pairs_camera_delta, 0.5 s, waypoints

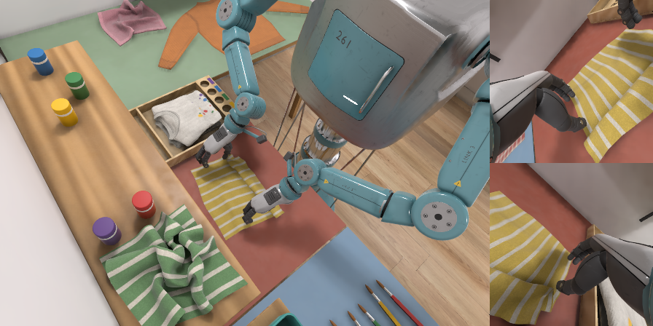R -94 -10 962, -13 52 85, -88 34 -34, 51, tips 15 14 124, 21 80 125, 4 80 125. L 42 146 885, -12 51 85, 88 -34 33, 51, tips 15 -14 124, 21 -80 125, 4 -80 125. Base. Camera 866, 11 -51 -85

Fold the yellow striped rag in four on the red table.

R: position x=-4 y=+12 z=+19 thumb thumb_x=+0 thumb_y=+0 thumb_z=+0 index index_x=+1 index_y=+0 index_z=+0 middle middle_x=+0 middle_y=+0 middle_z=+0 | L: position x=-2 y=+8 z=+16 rotation rx=+0.0 ry=+0.0 rz=+0.0 grip=-1 thumb thumb_x=+0 thumb_y=+0 thumb_z=+0 index index_x=+1 index_y=+0 index_z=+0 middle middle_x=+0 middle_y=+0 middle_z=+0 | base forward=+0 left=+0 turn_left=+0.0
